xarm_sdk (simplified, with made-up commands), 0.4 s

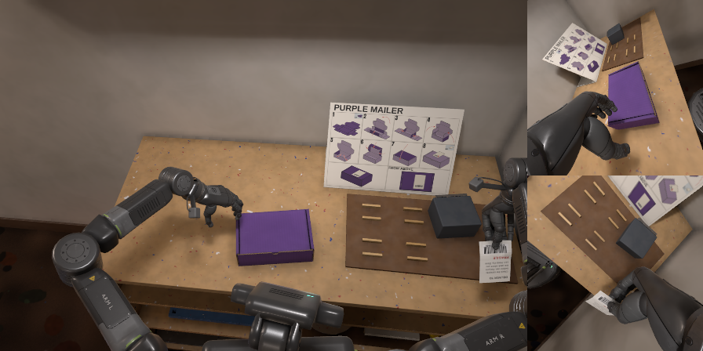R 365 -559 236, -68 1 -73, 73 -2 -68, 0, tips 15 39 123, 21 50 125, 5 51 123, -13 47 122, -27 49 109. L 521 146 161, -8 1 -100, -35 94 4, 66, tips 15 -7 125, 21 -87 125, 4 -87 126, -12 -88 122, -27 -89 109. Base. Camera -199 -12 1241, 63 3 -77, -2 -100 -5
right.set_servo_cartesian([365.3, -559.4, 235.8, -136.9, 0.3, 88.9])
right.set_gripper_position(0)
right.move_thumb(15.2, 39.3, 123.1)
right.move_index(20.9, 50.5, 124.9)
right.move_middle(4.7, 50.5, 122.7)
right.move_ring(-12.8, 47.0, 122.0)
right.move_little(-27.3, 49.2, 109.4)
left.set_servo_cartesian([521.5, 146.4, 161.5, 177.7, -3.9, -159.5])
left.set_gripper_position(580)
left.move_thumb(15.1, -6.8, 124.6)
left.move_index(20.9, -87.1, 125.1)
left.move_middle(4.1, -87.4, 125.6)
left.move_ring(-12.4, -87.7, 121.9)
left.move_little(-27.4, -89.5, 109.1)
base.move(0.0, 0.0, 0.0)

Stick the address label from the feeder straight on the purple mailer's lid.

right.set_servo_cartesian([379.7, -504.6, 235.5, -136.4, -0.1, 107.5])
right.move_thumb(16.2, 48.6, 119.1)
right.move_index(20.3, 44.7, 122.7)
right.move_middle(4.5, 47.2, 121.2)
right.move_ring(-12.7, 46.9, 122.0)
right.move_little(-27.2, 49.1, 109.4)
left.set_servo_cartesian([562.7, 105.2, 150.8, 172.4, -9.1, -174.1])
left.set_gripper_position(583)
left.move_thumb(15.2, -6.5, 124.6)
left.move_index(20.9, -86.8, 125.1)
left.move_middle(4.0, -87.6, 125.6)
left.move_ring(-12.3, -87.4, 121.9)
left.move_little(-27.3, -89.0, 109.1)
base.move(0.1, -0.3, 0.0)
